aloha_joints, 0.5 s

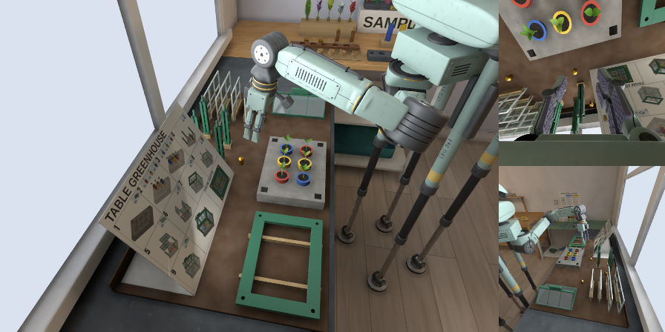R joints -55 110 71 105 -113 -93 -11, 693 -41 197, 11 -10 -99, 70 71 1, 51. Torso joints 618. Base. Camera 939 649 750, -22 -69 -69, -94 33 -2
[-0.965, 1.924, 1.238, 1.835, -1.971, -1.628, -0.196, 0.43, 0.618, 0.000, 0.000, 0.000]

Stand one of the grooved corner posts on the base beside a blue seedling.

[-0.632, 1.948, 1.340, 1.512, -1.873, -1.645, -0.390, 0.43, 0.618, 0.000, 0.000, 0.000]
